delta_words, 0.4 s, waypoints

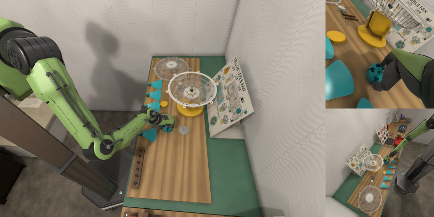R -30 852 519, 0 100 0, 94 0 34, 31, tips 15 15 124, 15 77 125, 6 44 72, -10 40 63. Base. Camera 887, -5 79 61, 100 7 0

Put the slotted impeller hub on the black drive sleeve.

R up 11 cw 1 close 16t502522497i502478496m500500495r500501496 B500500500
